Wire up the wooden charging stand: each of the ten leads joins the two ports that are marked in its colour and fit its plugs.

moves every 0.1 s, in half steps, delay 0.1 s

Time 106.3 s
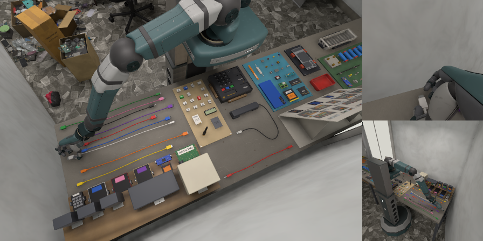C568 R380720290485572433403500522023t517520606i516574608m506544574e465616349

R500514500
hold
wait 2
Rt501505500i501495500
hold
hold
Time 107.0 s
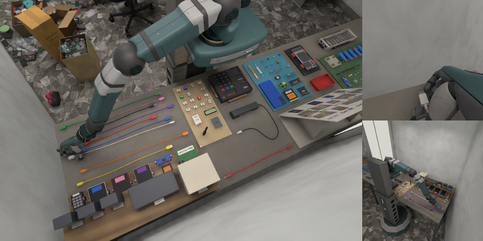C568 R380722290485572433403500522021t517522607i517571608m506544574e466618349

Rt500503500i500495500
Ri500495500
Rt499497500i500495500
Ri500495500
R500500500t500501499i500499499
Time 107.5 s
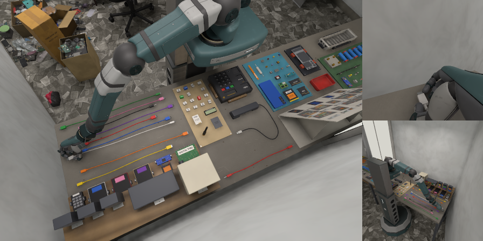C568 R380721290484572433403500522015t517524607i517565608m506544574e466618349

Rt500504499i500498499m500500497
Ri500499498
Rt500504499i500496499m500500497
Rm500500497
Ri501496499m500500497
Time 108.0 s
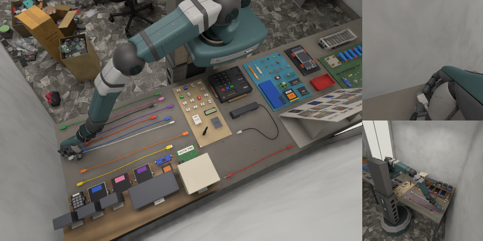C568 R380721290484572433403500523013t517526606i518565607m506544571e466618349

Rm500500497
Ri501496498m500500497
Rt500502499i501495498m500500497
Rt500501500m500500497
Ri500498499m500500499
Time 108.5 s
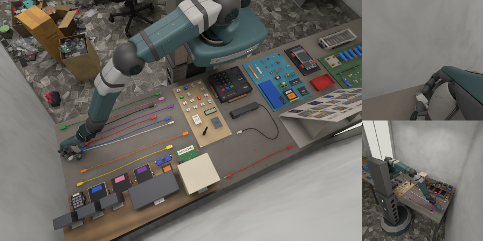C568 R380721290484572433403500523010t517528605i518562607m506544566e466618349

R500500500504498499500t500501500i500499500m500500501
R500500500516490498500
R499500498525486496500m500500502
R499500498526482495500
R500500497528480497500
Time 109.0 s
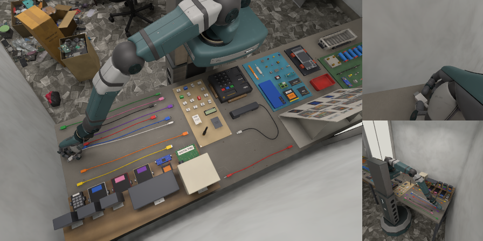C568 R380722291491580441401500515009t518529606i518561606m506544567e465616349

R500500497528478497500t499501500i500499501
R500500497526478498500
R500500500524476499500
R500502500526476501500
R500502497524474502500
